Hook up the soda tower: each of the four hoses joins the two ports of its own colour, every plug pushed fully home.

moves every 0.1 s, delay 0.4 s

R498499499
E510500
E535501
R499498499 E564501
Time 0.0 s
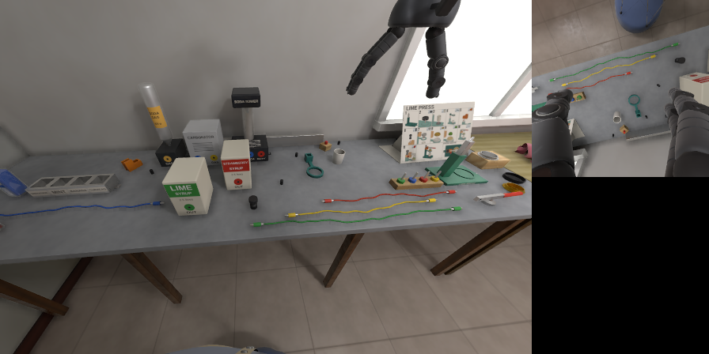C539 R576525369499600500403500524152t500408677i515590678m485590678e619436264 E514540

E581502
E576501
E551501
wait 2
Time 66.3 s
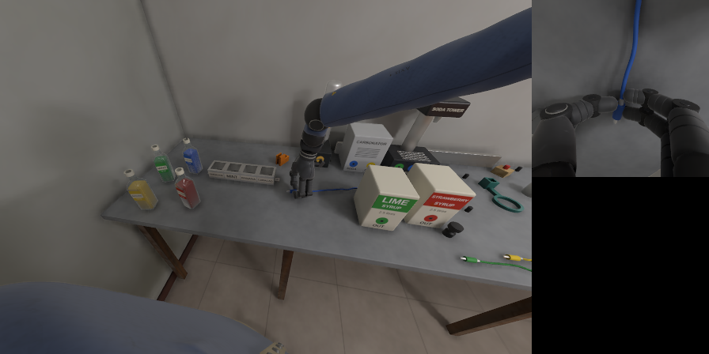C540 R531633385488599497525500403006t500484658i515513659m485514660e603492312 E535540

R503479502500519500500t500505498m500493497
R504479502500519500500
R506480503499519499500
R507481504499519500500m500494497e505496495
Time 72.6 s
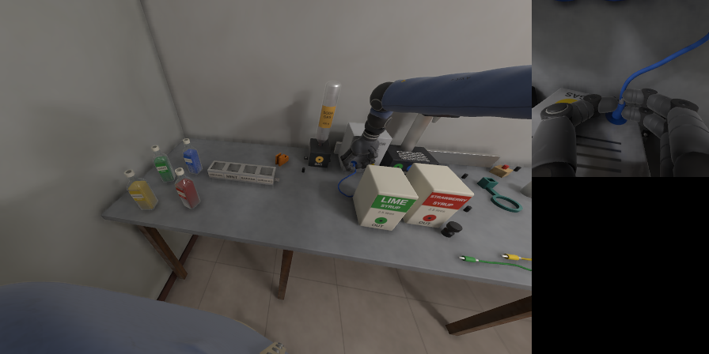C540 R605628421499599513400500499005t500485658i515512659m485513660e628511307 E535540

R499499501t500498498i500505499m500503498
Rt500490501i500512501m500511500
Rt500488502i500512501m500513500
Rt500488503m500511501
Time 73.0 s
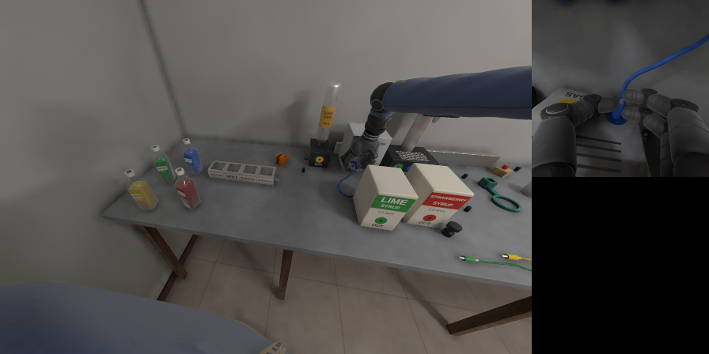C540 R605628421500599514400500499005t500485658i515512659m485513660e628511306 E535540

Rt500496500i500504501m500505501
R499497498i500501500m500501500
hold
hold
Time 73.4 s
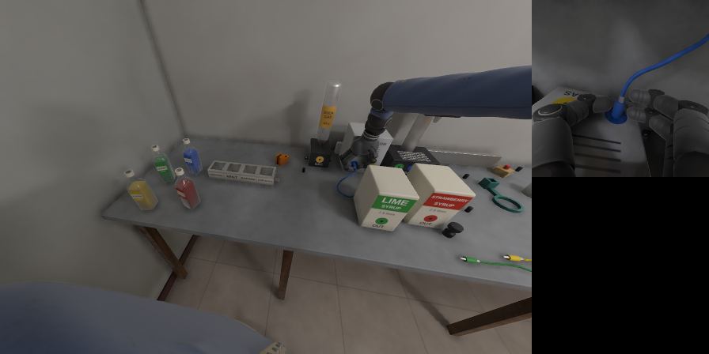C540 R605629421500599513400500499025t500475659i515523660m485523660e628511306 E535540

E498500
E482500
E453500
E419500
E392500
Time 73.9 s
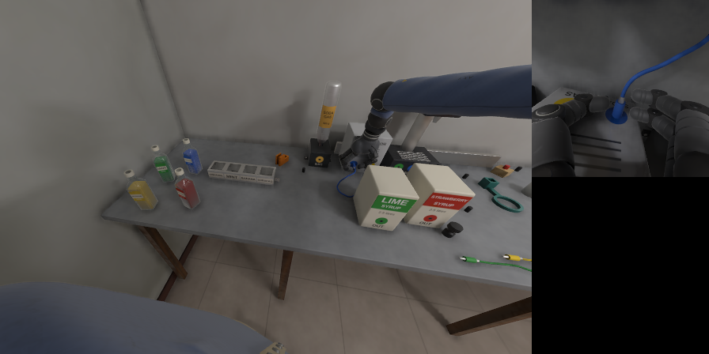C540 R605628420500599513400500499030t500473659i515525660m485525660e628511306 E535540

E381500
E389500
E415500
hold
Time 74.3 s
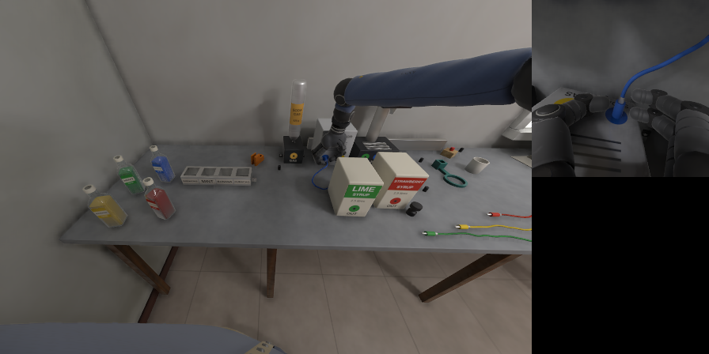C540 R563628438497599513402500478030t500473659i515525660m485525660e610511331 E524540

hold
hold
hold
hold
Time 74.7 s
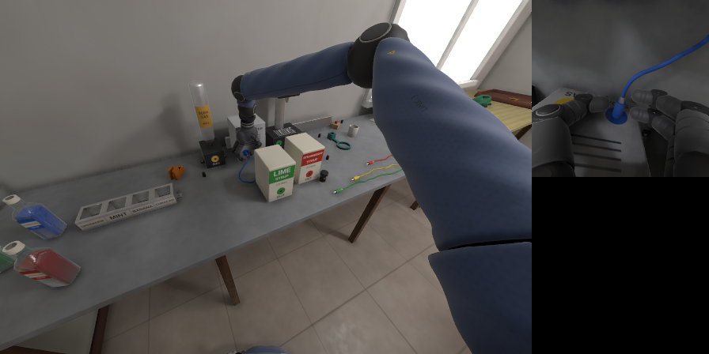C540 R468628446492599510421500438030t500473659i515525660m485525660e556511368 E498540

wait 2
R501494497t500501500i500499500m500499500
R502489495
R505481492
R507474489
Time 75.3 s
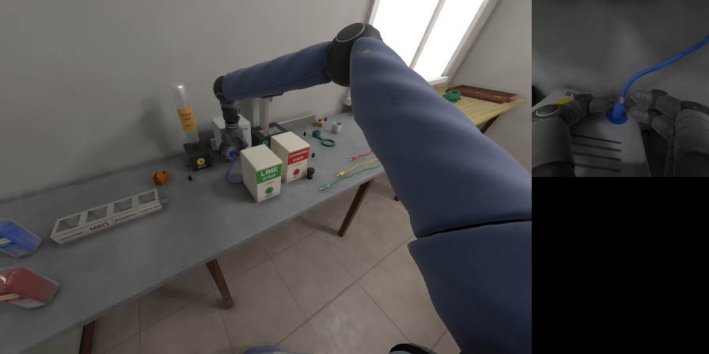C540 R457628444491599510424500435030t500473659i515525660m485525660e549511371 E495540

R511463485e513477492
R513454482e517470489
R514449480e519469487
R515448479e519471487
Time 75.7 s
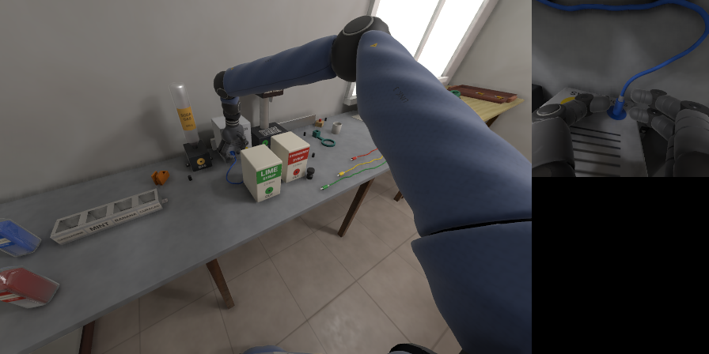C540 R459623442491599510424500435028t500474659i515524660m485525660e551508370 E495540

R518451480499499499500e521474486
R521452480499497500500e523472484
R527455480499494500500e528474483
R533458481499491499500e532476482
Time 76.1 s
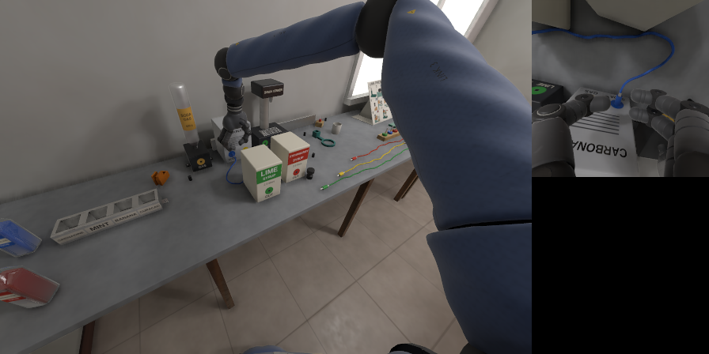C540 R464607436491599511424500435028t500474659i515524660m485525660e560495365 E495540

R540465482499488499500e536480482
R545473485499486499500e540484482
R550483488498484500500e542490483
R553492491499482499500
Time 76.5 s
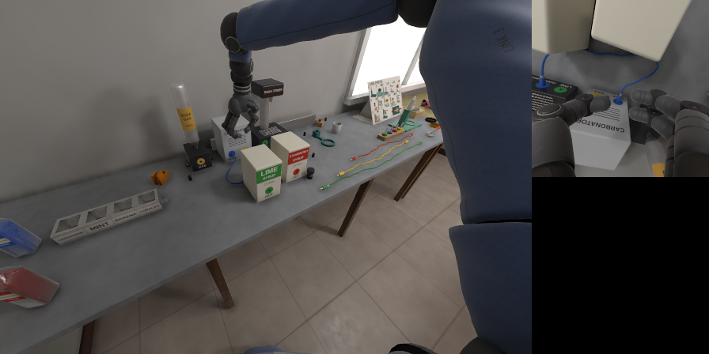C540 R473587427490599510427500431028t500474659i515524660m485525660e572482358 E495540

R554501493499481499500
R553507494499481499500
R553510496499482499500e536504487
R553511497499482499500e533503486
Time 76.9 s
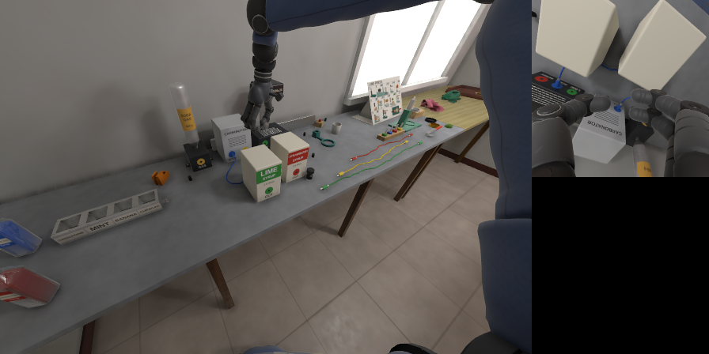C540 R494575421488599507445500417028t500474659i515524660m485525660e589475349 E495540

R552511499500481500500e532505487
R552512499500481499500e530507488
R552513500500482499500
R551514501500482499500e530519495
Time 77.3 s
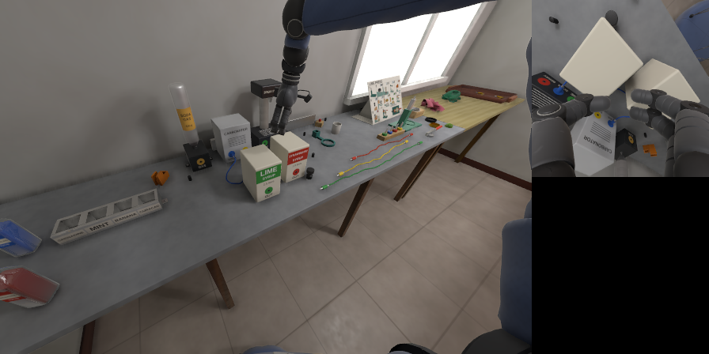C540 R514578419488599504467500406028t500474659i515524660m485525660e607475342 E495540

R551515503500481499500e528521496
R551517504500481499500e522515495
R550517504500481499500e517509493
R549517504500482499500e515509495
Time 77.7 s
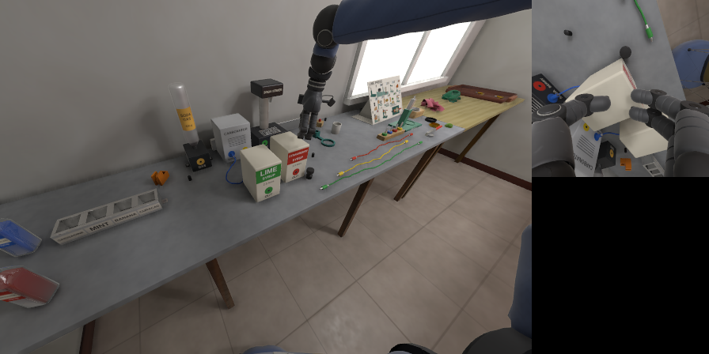C540 R539584419487599500497500400028t500474659i515524660m485525660e620477336 E495540

R549519504500483499500e519520499
R549523504500484499500e519523501
R548527504500486499500
R544530503500488499500
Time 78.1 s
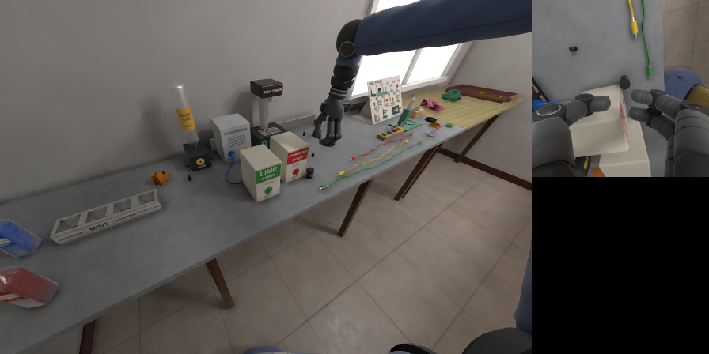C540 R561592421487599497525500403028t500474659i515524660m485525660e631483333 E495540

R539534500501492499500e519531501
R534537498501495499500e520534501
R526533497500497499500e514526501
R515522498
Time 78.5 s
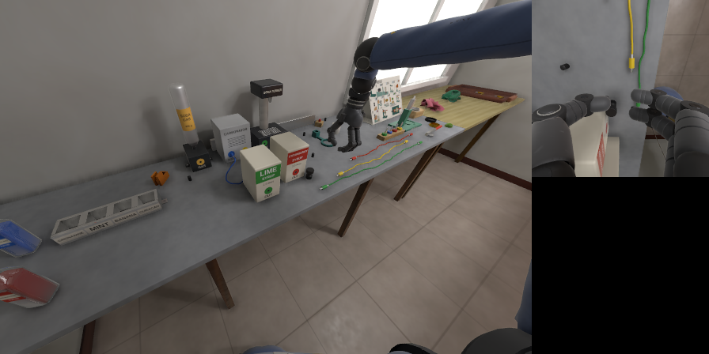C540 R582603423488599494545499411028t500474659i515524660m485525660e639491332 E495540

R505511498
hold
hold
hold
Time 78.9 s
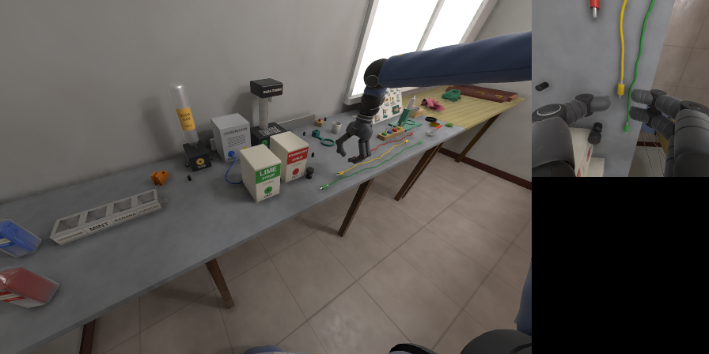C540 R595617423489599493552499415028t500474659i515524660m485525660e646501331 E495540

hold
hold
hold
hold
hold
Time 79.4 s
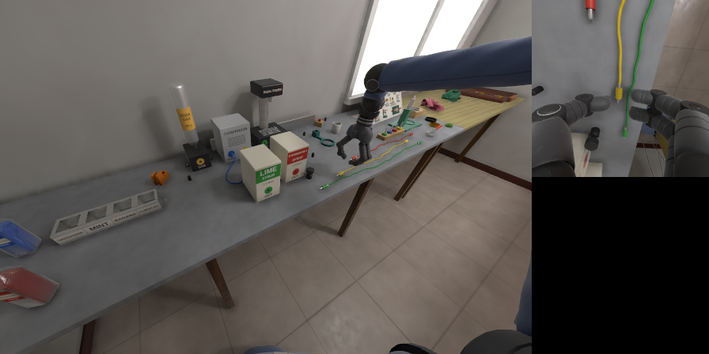C540 R596619423490599493552499414028t500474659i515524660m485525660e647503331 E495540

R495508498501500500500
R492519497502501499500e504519506
R494531497502502497500e506528508
R496535498502503497500e504528509
R494528502502503498500
R492515507501502499500
R490503512501502500500
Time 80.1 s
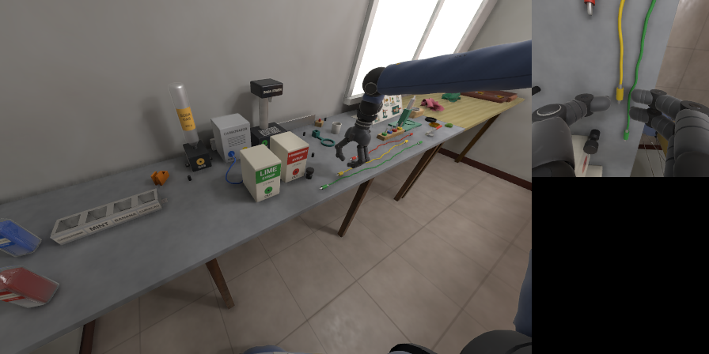C540 R594623422490599494551500414028t500474659i515524660m485525660e648505332 E495540

R489500515
R489498516500501500500
R490498514500501500500
R494498508
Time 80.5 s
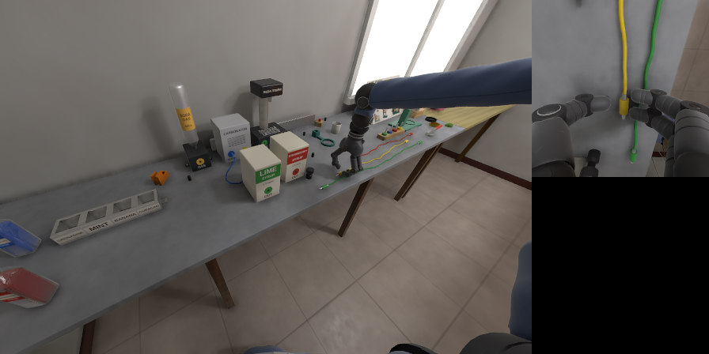C540 R592635424493600496548500412028t500474659i515524660m485525660e647513336 E495540

hold
R499498499
hold
hold
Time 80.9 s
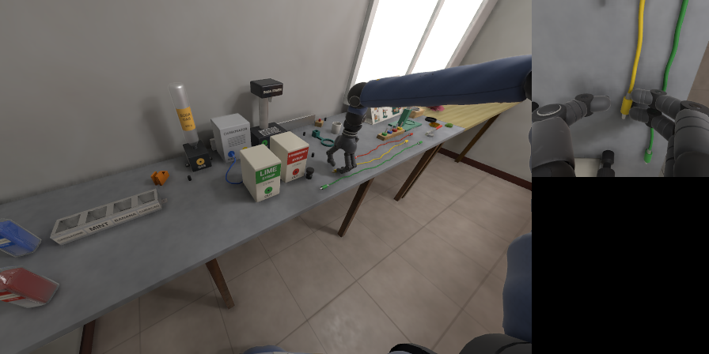C540 R588636430493600496546500411028t500474659i515524660m485525660e641514341 E495540

hold
hold
R501499498500503501500
R503499496499507502500
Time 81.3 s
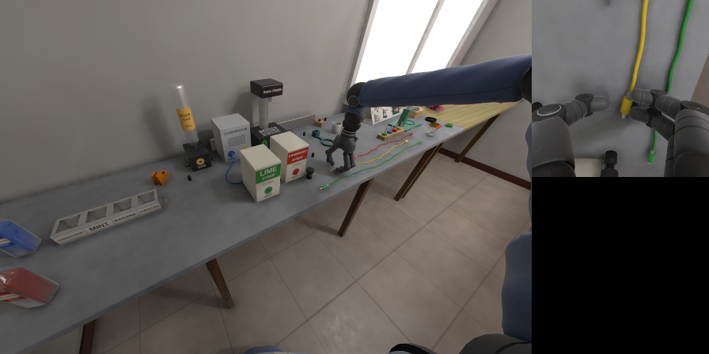C540 R588636431493600496546500411028t500474659i515524660m485525660e641514341 E495540

R504500495499510503500
R504501495499511503500
R504504495499508502500
R503505495
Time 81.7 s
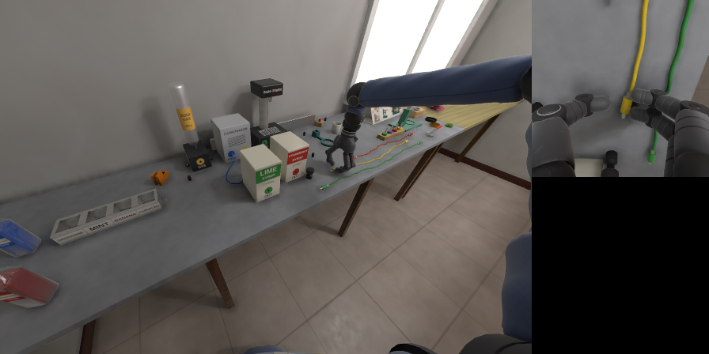C540 R588636431493600496545500411028t500474659i515524660m485525660e642514341 E495540

R501504496
hold
Ri500501501
hold
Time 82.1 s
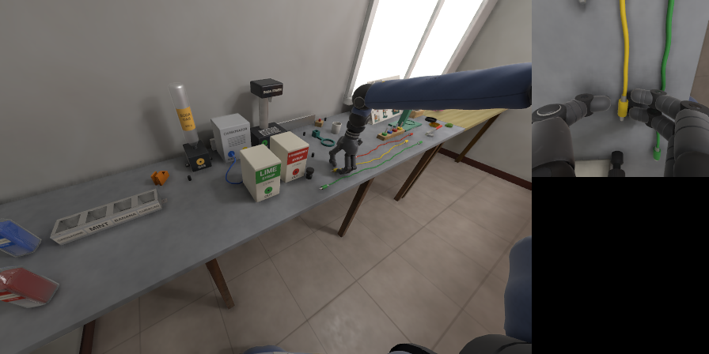C540 R590637429488599496532500405028t500474659i515524660m485525660e646517339 E495540

Rt500504500i500497501m500496500
R499499498500500501500t500505500i500496501m500495500
Rm500495500
Rt500504500i500496501m500495500
Rt500503500i500496501m500495500
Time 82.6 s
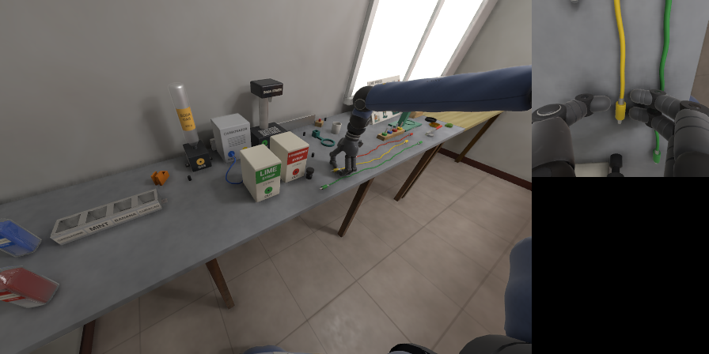C540 R590638429488599496532500405027t500474659i515523659m485525660e646518338 E495540

Rt500503500i500496501m500495500
Rt500503500i500496501m500495500
Rt500504500i500496501
Rt500502498i500499500m500498499
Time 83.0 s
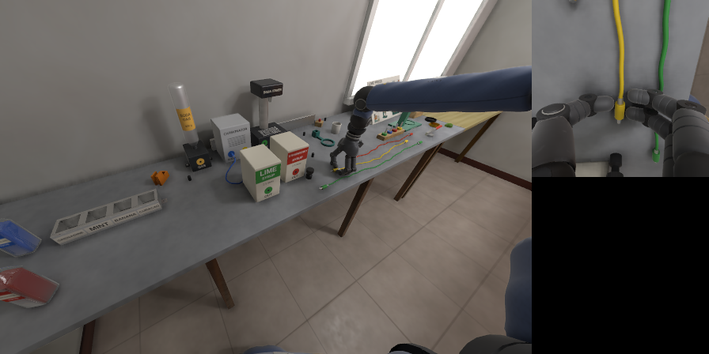C540 R590638429487599496532500405017t500480659i515519659m485519660e647518338 E495540

Rt500507495i500495497m500494496
Rt500514491i500489494m500487493
Rt500513493i500490495m500488494
Rt500511494i500491496m500489495
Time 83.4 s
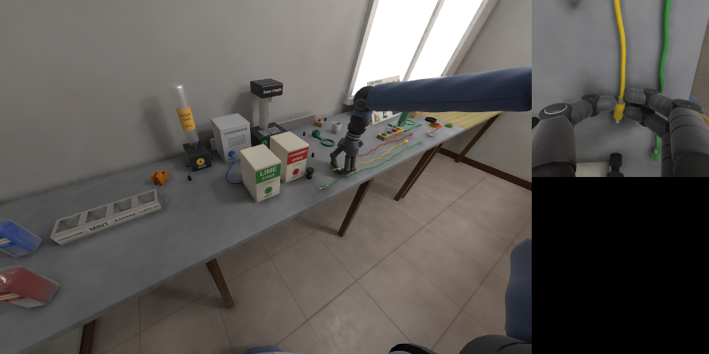C540 R590638429487599496532500405010t500482659i515514660m485515661e647518338 E495540

Rt500510495
Rt500507497i500495498m500492497
Rt500506497i500496498m500493497
Rt500506498m500493498
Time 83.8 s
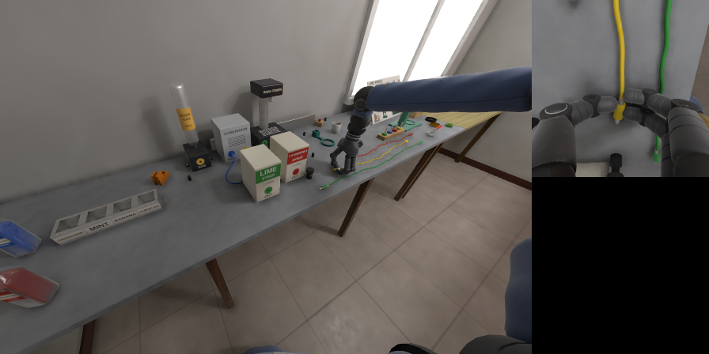C540 R590638428487599496532500405006t500485657i515512659m485514659e647518338 E495540

Rt500505498i500496499
Ri500497499m500494498
R499498498t500506497i500496498m500493497
R499494498i500495498
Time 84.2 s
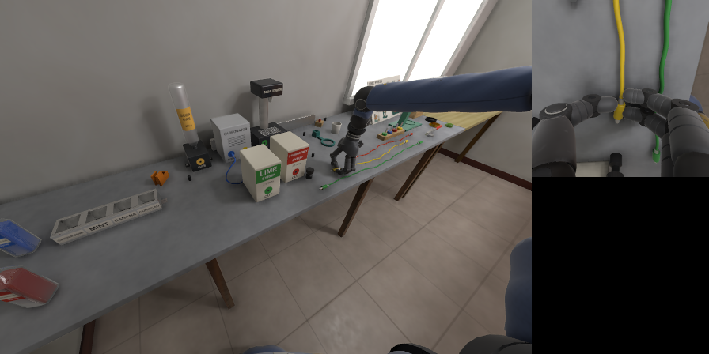C540 R590638428487599496532500405007t500484658i515513659m485514660e647518338 E495540

R498487498e498494500
R494475495t500505498i500496498e498488498
R488465490t500503499i500498499m500495498e499484495
R482458484500499500500m500496498
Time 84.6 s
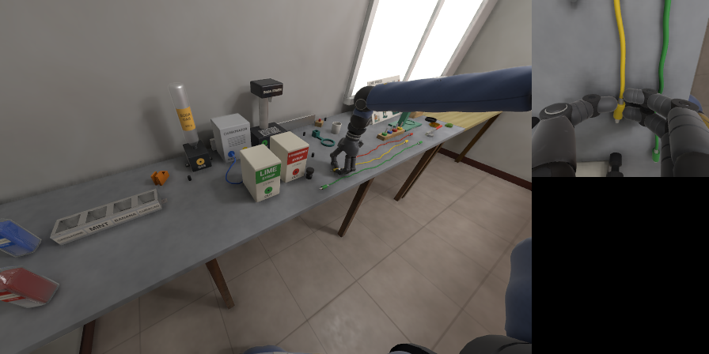C540 R590638428487599496532500405007t500484658i515513660m485514661e647518338 E495540

R476454480500497500500t500503499
R472453477500497500500
R470454475499497500500t500504498m500495498
R469455474499497500500i500497498e494478494
